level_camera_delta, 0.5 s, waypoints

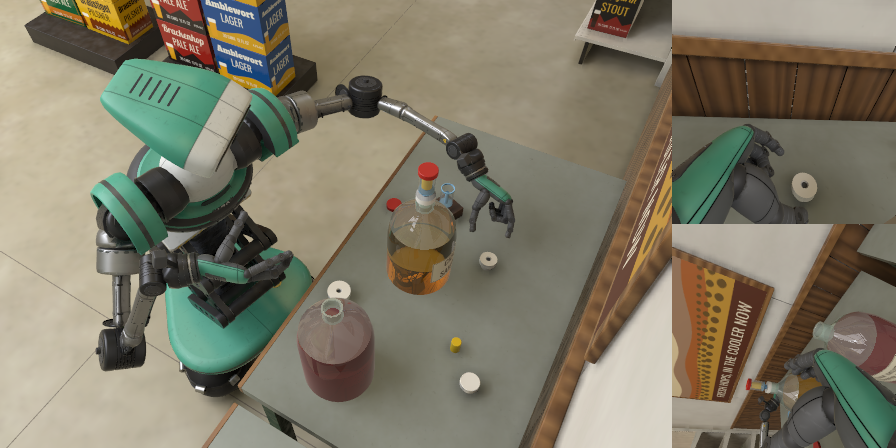R -186 875 659, 67 -17 72, 73 34 -60, 96, tips 15 -12 123, 21 106 124, 4 106 125, -13 107 122, -28 104 102. L 325 1155 868, -16 75 -64, -95 5 30, 47, tips 15 -4 125, 15 -89 125, 6 -43 74, -10 -40 66, -21 -39 59. Base. Camera 1252, -4 79 62, 100 5 0

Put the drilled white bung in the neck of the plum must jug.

R500500500500500500500 L511531478518528497501i500501500m500500499r500500500l500500500 B500501500
